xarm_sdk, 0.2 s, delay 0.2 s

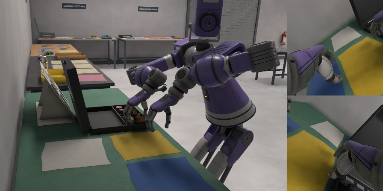R 443 53 84, 0 0 -100, 100 2 0, 55, tips 15 12 124, 21 81 125, 4 82 125, -13 82 122. L 422 263 128, -1 1 -100, -100 -2 0, 55, tips 15 -12 124, 21 -82 125, 4 -82 125, -12 -83 122. Base. Camera 854 1246 556, -33 -90 -27, -94 34 3
right.set_servo_cartesian([443.1, 53.0, 83.9, -179.9, -0.1, 91.1])
right.set_gripper_position(486)
right.move_thumb(15.2, 11.7, 124.4)
right.move_index(20.9, 81.3, 125.4)
right.move_middle(4.0, 81.9, 125.2)
right.move_ring(-12.5, 82.2, 121.9)
left.set_servo_cartesian([421.6, 263.3, 128.2, 179.7, 0.3, -89.0])
left.set_gripper_position(486)
left.move_thumb(14.6, -12.1, 124.1)
left.move_index(21.0, -81.9, 125.5)
left.move_middle(4.1, -82.0, 125.4)
left.move_ring(-12.4, -82.7, 121.6)
base.move(0.0, 0.0, 0.0)

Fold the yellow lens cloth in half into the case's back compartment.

right.set_servo_cartesian([443.0, 61.4, 45.2, -180.0, -0.3, 91.2])
right.set_gripper_position(490)
right.move_thumb(15.3, 11.4, 124.4)
right.move_index(20.9, 81.5, 125.4)
right.move_middle(3.9, 82.3, 125.4)
right.move_ring(-12.6, 82.0, 121.9)
left.set_servo_cartesian([436.9, 241.2, 62.8, 180.2, 0.0, -88.9])
left.set_gripper_position(485)
left.move_thumb(14.7, -11.9, 124.2)
left.move_index(21.0, -81.4, 125.6)
left.move_middle(4.1, -82.3, 125.3)
left.move_ring(-12.5, -82.5, 121.6)
base.move(0.1, 0.0, 0.0)
